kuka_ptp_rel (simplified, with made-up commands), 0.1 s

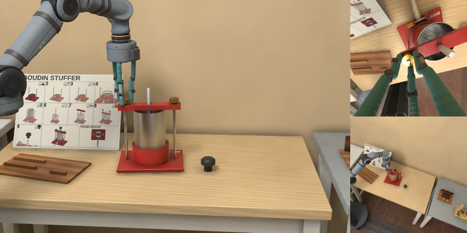R joints 39 -4 42 66 -25 85 96, 552 -358 243, 0 0 -100, 42 -91 0, 33. Torso joints 812. Base. Camera -1085 -698 723, 95 9 -31, 9 -100 -1

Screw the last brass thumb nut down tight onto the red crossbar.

GRIP(22.4)
